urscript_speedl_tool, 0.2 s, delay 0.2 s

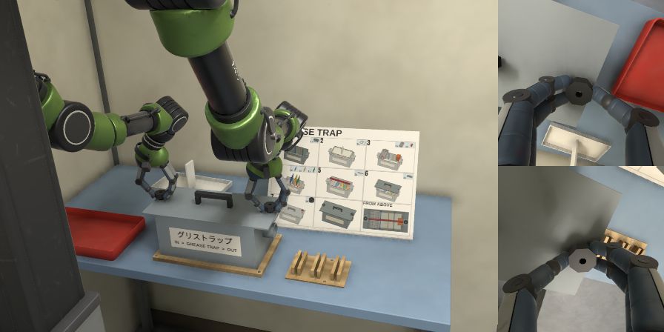R 12 672 1203, 7 100 2, 99 -7 12, 23, tips 0 -20 144, 12 19 146, -12 20 146. L -287 670 1305, 6 100 0, -99 6 12, 22, tips 0 19 144, 12 -20 146, -12 -20 146. Base. Camera 831, -3 42 91, 100 6 0

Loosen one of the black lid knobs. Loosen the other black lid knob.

speedl(in_tool([-0.003, 0.001, 0.000, 0.00, 0.11, -2.11]), a=5) # right
rq_move(240) # right
set_thumb([0.000, 0.000, 0.000]) # right
set_index([0.000, 0.000, 0.000]) # right
set_middle([0.000, 0.000, 0.000]) # right
speedl(in_tool([0.000, -0.003, 0.000, -0.01, -0.13, -2.12]), a=5) # left
rq_move(241) # left
set_thumb([0.000, 0.005, 0.005]) # left
set_index([0.000, -0.005, 0.000]) # left
set_middle([0.000, 0.000, 0.000]) # left
set_base([0.000, 0.000, 0.00])
